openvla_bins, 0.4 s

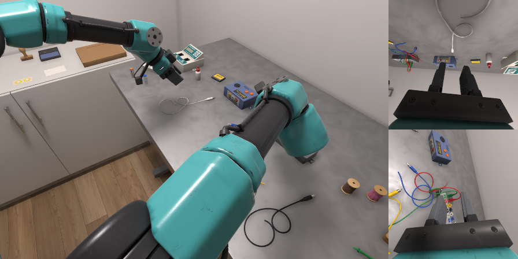R 239 -46 608, 17 -27 95, 59 -75 -31, 32. L -64 -192 797, 59 46 66, -22 -70 68, 32. Camera 567, 0 -70 -72

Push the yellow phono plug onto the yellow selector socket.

101 123 122 101 124 75 86 128 128 128 128 128 128 88
